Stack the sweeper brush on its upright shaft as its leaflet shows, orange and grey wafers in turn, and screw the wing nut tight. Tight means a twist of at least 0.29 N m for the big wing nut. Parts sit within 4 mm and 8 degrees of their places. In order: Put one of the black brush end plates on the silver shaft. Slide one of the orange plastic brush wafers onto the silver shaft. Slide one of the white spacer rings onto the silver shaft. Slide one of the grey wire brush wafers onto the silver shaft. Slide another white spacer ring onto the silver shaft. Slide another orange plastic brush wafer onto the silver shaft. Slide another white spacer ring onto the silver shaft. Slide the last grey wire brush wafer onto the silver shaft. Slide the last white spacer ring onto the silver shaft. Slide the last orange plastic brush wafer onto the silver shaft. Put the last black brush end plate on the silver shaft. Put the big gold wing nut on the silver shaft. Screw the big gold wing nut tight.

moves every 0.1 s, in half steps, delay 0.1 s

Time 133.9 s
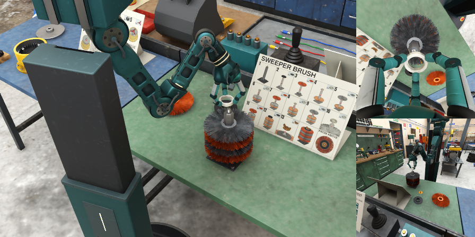C543 R528741530502600500410501543045t500470652i527516651m473516651e468729517

R503506495
hold
hold
R500516500
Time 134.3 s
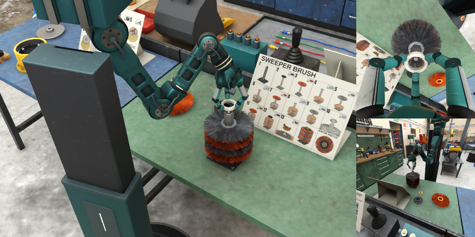C543 R529743528502600499411502545045t500470652i527516651m473516651e467729515

R500530500
R500534500501500502500
R501530502
R500528500
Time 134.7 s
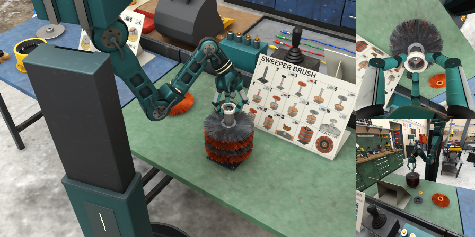C543 R529748528501600500411501545045t500470652i527516651m473516651e465730514

R500526500
R500530500
R500536500
R500540500
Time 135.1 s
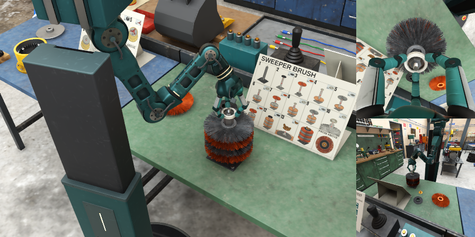C543 R530754528501600500411501545045t500470652i527516651m473516651e462731513

R500538500
R500530500
R500520500
hold
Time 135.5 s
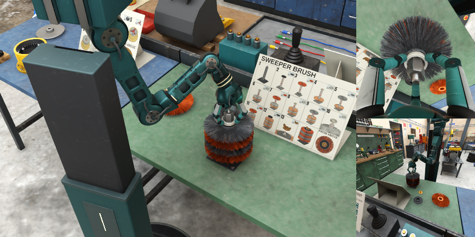C543 R530762528500600500411501545045t500470652i527516651m473516651e459732511

R498502501
hold
R500500500
hold
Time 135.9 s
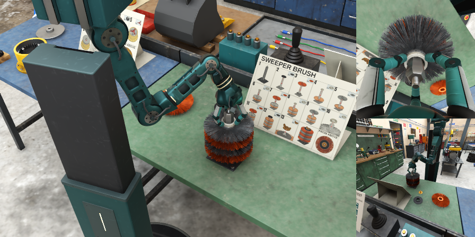C543 R529763528501600500411501545045t500470652i527516651m473516651e458732511

hold
hold
R502498499
hold
R500500500
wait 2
Rt500516494i479488491m521488491
Rt500499500i499500500m501500500
Ri501500500m499500500
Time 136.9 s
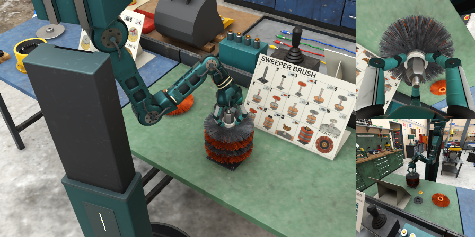C543 R530763528501600500411501545046t500469652i528516652m473516652e458732511

Rt500499500i501501500m499501500
Rt500499500i501501500m499501500
Rt500498500i501501500m499501500
Rt500493500i506503500m494503500
Rt500493500
hold
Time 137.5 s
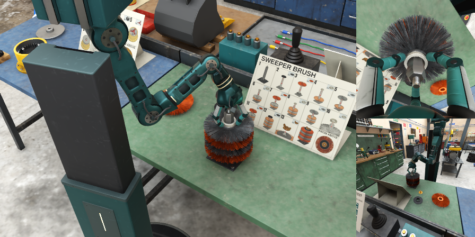C543 R530763528501600500411501545055t500465652i531518652m469518652e458732511

hold
hold
hold
R500476500t500499500i501500500m499501500
R500448500
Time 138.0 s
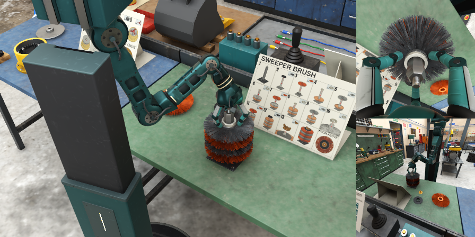C543 R530763528501600500411501545065t500459652i535520652m465520652e458732511

R500424500
R499414503496496501500
R492428515488488502500
R485452530482478502500
